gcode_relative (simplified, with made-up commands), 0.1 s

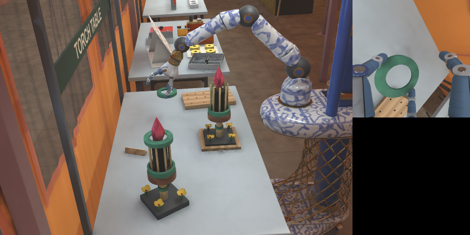R 706 -95 185, 46 -5 -89, 36 -90 23, 118, tips 0 -64 147, 63 36 147, -55 34 148. Base. Camera 618 1647 985, 1 -87 -49, -100 2 -6

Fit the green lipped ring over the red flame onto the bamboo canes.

G91 G1 X-12.2 Y10.3 Z16.1 A0.2 B-0.1 C-1.8 S103.7
